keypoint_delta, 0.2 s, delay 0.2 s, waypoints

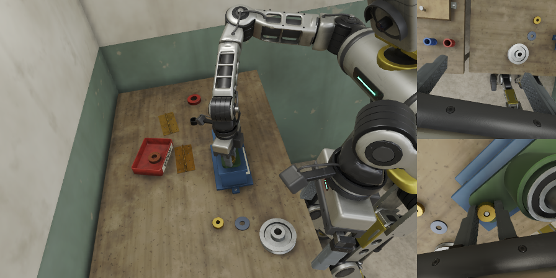R -36 758 648, 2 100 4, 36 -4 93, 24. L 102 481 258, -27 96 1, 5 0 100, 110. Base. Camera 1648, -10 71 70, 99 14 0

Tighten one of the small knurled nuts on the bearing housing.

R503500501497498526494501471 L501500500498500500500499500 B500500500
